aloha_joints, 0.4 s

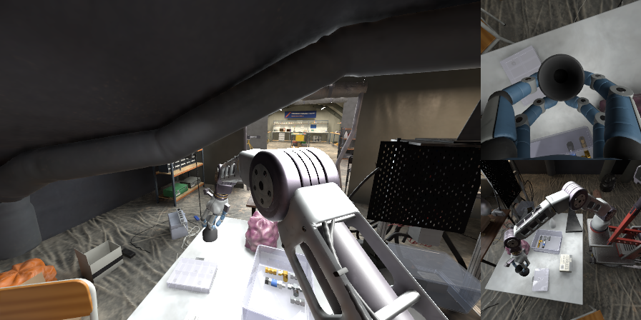R joints -35 47 63 13 54 48, 918 482 915, 12 31 -94, 94 -33 1, 46, tips 18 -30 147, 18 32 147, -18 13 143, -18 -13 143. Torso joints 310. Base. Camera 332 212 1336, 95 23 -21, 24 -97 0
[-0.611, 0.827, 1.106, 0.234, 0.940, 0.834, 0.36, 0.018, -0.030, 0.147, 0.018, 0.032, 0.147, -0.018, 0.013, 0.143, -0.018, -0.013, 0.143, 0.310, 0.000, 0.000, 0.000]

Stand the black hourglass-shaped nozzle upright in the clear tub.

[-0.545, 0.578, 1.497, 0.283, 0.822, 0.713, 0.24, 0.018, -0.019, 0.144, 0.018, 0.014, 0.142, -0.018, 0.015, 0.143, -0.018, -0.015, 0.143, 0.310, 0.000, 0.000, 0.000]
